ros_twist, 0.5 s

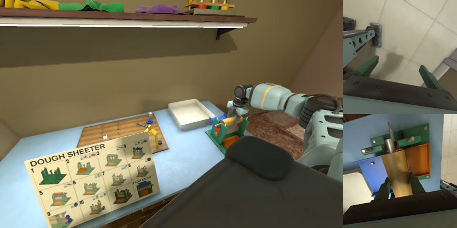R 353 -691 972, 0 0 -100, -97 23 0, 47. L 14 323 417, -1 0 -100, 2 100 0, 110. Base. Camera 105 -50 1443, 67 -46 -59, -57 -82 0

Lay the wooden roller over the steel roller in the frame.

right_twist: {linear: {x: 0.000, y: -0.001, z: -0.024}, angular: {x: 0.00, y: 0.01, z: 0.01}}
right_gripper: {position: 0.038}
left_twist: {linear: {x: 0.000, y: 0.000, z: 0.000}, angular: {x: 0.00, y: 0.00, z: 0.00}}
left_gripper: {position: 0.110}
cmd_vel: {linear: {x: 0.000, y: 0.000}, angular: {z: 0.000}}
